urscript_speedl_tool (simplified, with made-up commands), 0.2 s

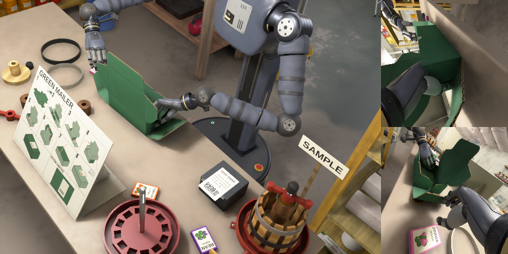R -258 1066 1318, 11 94 -33, 30 -35 -89, 39, tips 15 20 124, 21 73 125, 4 74 125, -12 75 122, -27 76 109. L -25 1113 1051, -55 62 -57, 70 -3 -71, 0, tips 14 -42 124, 17 -54 125, 4 -53 125, -12 -52 122, -27 -53 108. Base. Camera 1140, 7 73 68, 100 -10 0

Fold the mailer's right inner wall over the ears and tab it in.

right: speedl(in_tool([0.050, 0.162, -0.018, -0.08, -0.06, -0.38]), a=5)
right: rq_move(149)
right: set_thumb([0.000, 0.000, 0.000])
right: set_index([0.000, 0.000, 0.000])
right: set_middle([0.000, 0.000, 0.000])
right: set_ring([0.000, 0.000, 0.000])
right: set_little([0.000, 0.000, 0.000])
left: speedl(in_tool([0.000, 0.000, 0.000, 0.00, 0.00, 0.00]), a=5)
left: rq_move(255)
left: set_thumb([0.000, 0.000, 0.000])
left: set_index([0.000, 0.000, 0.000])
left: set_middle([0.000, 0.000, 0.000])
left: set_ring([0.000, 0.000, 0.000])
left: set_little([0.000, 0.000, 0.000])
set_base([0.000, 0.000, 0.00])
